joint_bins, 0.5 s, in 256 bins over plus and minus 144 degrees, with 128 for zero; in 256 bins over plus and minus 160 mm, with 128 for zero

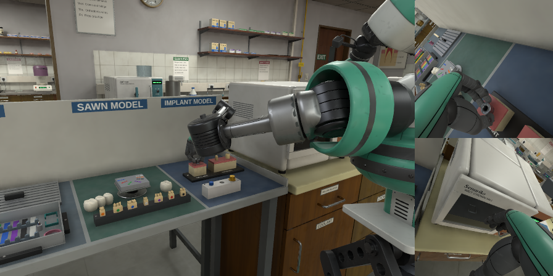R joints 118 35 -76 120 -98 101 -96, 392 -31 333, 0 0 -100, 100 0 0, 96, tips 15 -12 123, 21 106 124, 4 106 125, -13 107 122, -28 104 102. L joints 61 56 -54 87 37 -107 107, 526 444 75, 1 -2 -100, -1 -100 2, 17, tips 15 -30 125, 24 -62 126, 6 -62 126, -10 -40 66, -21 -39 60. Torso joints 278. Base. Camera -468 551 411, 96 -14 -24, -14 -99 2

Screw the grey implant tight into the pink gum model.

128 128 128 128 128 128 128 255 128 128 128 128 128 128 128 128 128 128 128 128 128 128 128 126 140 126 139 133 148 107 0 130 114 123 127 133 126 128 135 125 128 128 126 128 128 127 127 128 128 128
